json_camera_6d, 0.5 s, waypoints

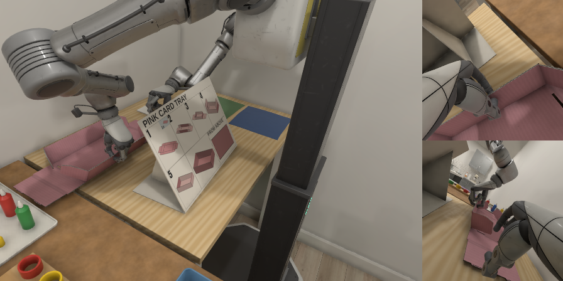R -232 -102 1174, -29 96 5, -47 -10 -88, 29, tips 15 19 122, 17 82 124, 7 47 80, -11 43 71. L -329 58 949, -34 71 62, -82 -55 18, 0, tips 19 -44 122, 20 -59 123, 7 -49 68, -11 -46 61. Base. Camera 630, 7 -84 -54
{"right": {"position": [-0.232, -0.102, 1.174], "rotation": [0.834, 0.278, -0.476, -0.468, -0.100, -0.878], "gripper": 0.029, "thumb": [0.015, 0.019, 0.122], "index": [0.017, 0.082, 0.124], "middle": [0.007, 0.047, 0.080], "ring": [-0.011, 0.043, 0.071]}, "left": {"position": [-0.329, 0.058, 0.949], "rotation": [-0.469, 0.445, -0.763, -0.817, -0.547, 0.182], "gripper": 0.000, "thumb": [0.019, -0.044, 0.122], "index": [0.020, -0.059, 0.123], "middle": [0.007, -0.049, 0.068], "ring": [-0.011, -0.046, 0.061]}, "base": [0.000, 0.000, 0.000]}

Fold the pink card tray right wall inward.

{"right": {"position": [-0.230, -0.100, 1.180], "rotation": [0.656, 0.183, -0.732, -0.712, -0.171, -0.681], "gripper": 0.029, "thumb": [0.015, 0.019, 0.122], "index": [0.017, 0.082, 0.124], "middle": [0.007, 0.047, 0.080], "ring": [-0.011, 0.043, 0.071]}, "left": {"position": [-0.334, 0.034, 0.939], "rotation": [-0.468, 0.444, -0.764, -0.851, -0.461, 0.253], "gripper": 0.000, "thumb": [0.019, -0.052, 0.119], "index": [0.021, -0.050, 0.119], "middle": [0.007, -0.049, 0.068], "ring": [-0.011, -0.045, 0.061]}, "base": [0.000, 0.000, 0.000]}
